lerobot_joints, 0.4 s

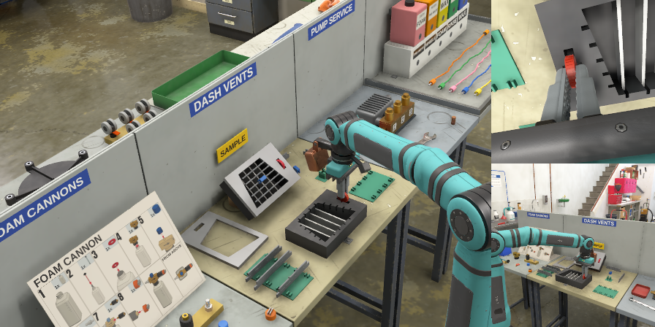R joints 13 -4 108 0 76 -27, 594 -125 77, 0 0 -100, -24 97 0, 8. Camera -452 914 1234, 68 -46 -58, -60 -79 -8
{"j1.pos": 13.3, "j2.pos": -4.2, "j3.pos": 107.7, "j4.pos": 0.1, "j5.pos": 76.4, "j6.pos": -27.0, "grip.pos": 8}

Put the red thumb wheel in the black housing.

{"j1.pos": 13.3, "j2.pos": -4.0, "j3.pos": 108.8, "j4.pos": 0.3, "j5.pos": 75.2, "j6.pos": -27.1, "grip.pos": 0}
